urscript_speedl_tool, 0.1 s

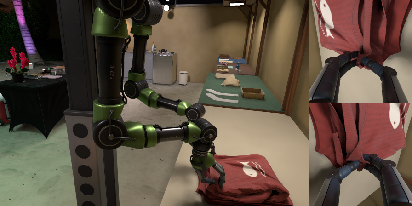R 255 565 683, 57 82 -7, 81 -58 -10, 0, tips 0 -6 142, 12 9 145, -12 8 145. L 274 569 886, 61 79 -8, -78 62 9, 1, tips 0 8 142, 12 -10 145, -12 -10 145. Base. Camera 1448, 0 32 95, 100 -1 0

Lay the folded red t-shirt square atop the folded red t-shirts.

speedl(in_tool([-0.006, -0.019, -0.006, -0.17, -0.03, -0.02]), a=5) # right
rq_move(255) # right
set_thumb([0.000, 0.000, 0.000]) # right
set_index([0.000, 0.000, 0.000]) # right
set_middle([0.000, 0.000, 0.000]) # right
speedl(in_tool([-0.002, 0.016, -0.013, 0.00, 0.00, 0.00]), a=5) # left
rq_move(255) # left
set_thumb([0.000, 0.000, 0.000]) # left
set_index([0.000, 0.000, 0.000]) # left
set_middle([0.000, 0.000, 0.000]) # left
set_base([0.000, 0.000, 0.00])
